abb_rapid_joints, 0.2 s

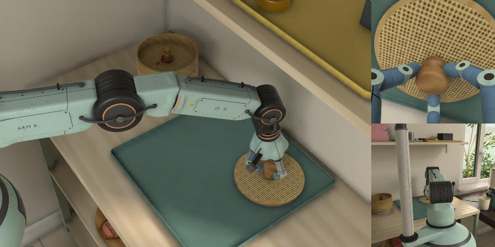R joints 24 77 29 3 60 -105, 679 -300 45, 16 -5 -99, 17 99 -3, 34, tips 0 -27 145, 20 12 144, -22 14 144. Torso joints 309. Base. Camera -1 -855 1122, 40 55 -73, 81 -59 0
MoveAbsJ [23.6,76.5,28.8,3.3,60.4,-105.3], vmax, fine, tool0;
g_MoveTo 34.5;
Set_thumb [0.0,-26.6,144.7];
Set_index [20.5,11.7,144.2];
Set_middle [-21.5,13.6,144.4];
Set_torso [308.9];
Set_base [0.0,0.0,0.0];

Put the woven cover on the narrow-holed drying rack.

MoveAbsJ [23.7,75.8,29.7,3.0,64.3,-105.3], vmax, fine, tool0;
g_MoveTo 19.5;
Set_thumb [0.0,-17.6,141.7];
Set_index [11.5,6.6,140.2];
Set_middle [-11.5,5.7,140.4];
Set_base [-0.2,0.0,0.0];
